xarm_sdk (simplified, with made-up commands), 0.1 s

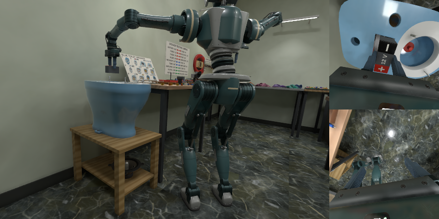R 348 -296 1026, 0 0 -100, 0 -100 0, 110. L 327 668 914, 0 -1 -100, -76 -65 0, 40. Base. Camera -968 574 846, 96 -23 -18, -23 -97 5
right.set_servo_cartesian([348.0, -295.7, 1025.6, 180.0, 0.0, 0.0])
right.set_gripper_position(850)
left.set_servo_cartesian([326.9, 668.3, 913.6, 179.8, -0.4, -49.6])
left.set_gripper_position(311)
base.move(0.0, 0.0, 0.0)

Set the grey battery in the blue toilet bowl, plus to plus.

right.set_servo_cartesian([347.9, -296.5, 1025.3, 180.0, 0.0, 0.0])
left.set_servo_cartesian([322.8, 680.1, 896.6, 180.0, -0.1, -49.7])
left.set_gripper_position(187)
